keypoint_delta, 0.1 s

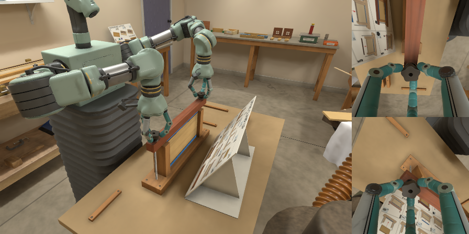R -73 415 601, 0 100 0, 34 0 94, 36, tips 0 -26 146, 24 11 146, -22 13 146. L 119 415 932, 0 100 0, -100 0 -7, 36, tips 0 25 146, 19 -16 146, -26 -7 146. Base. Camera 651, 0 50 87, 100 0 0

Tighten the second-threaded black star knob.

R501500501523501491475500507t500497500i501502500m498502500 L501500501505501475499500527t500502499i502498500m499496500 B500500500
